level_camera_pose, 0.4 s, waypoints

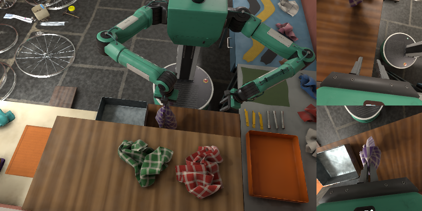R 31 1015 549, 0 100 0, 97 0 -24, 7. L 361 1134 594, -43 90 5, 13 0 99, 41. Base. Camera 1277, -1 88 47, 100 1 0
R508754387500600500597500476007 L590783399457590505513500599041 B500500500

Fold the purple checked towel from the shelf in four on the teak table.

R495744385500600500597500476006 B501500500
